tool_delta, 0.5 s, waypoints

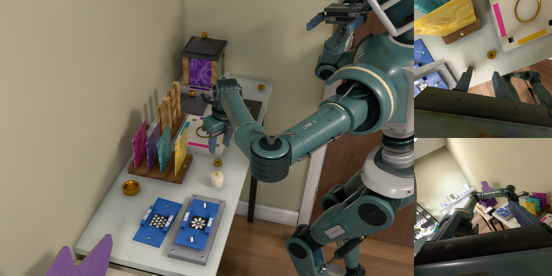R 340 534 1136, -64 7 -76, -73 25 64, 110. L 37 858 1010, -7 100 7, 78 2 62, 44. Base. Camera 974, 0 63 77, 100 0 0

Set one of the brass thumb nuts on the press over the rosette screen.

R500500500500500500500 L516523552497488514500 B500500500
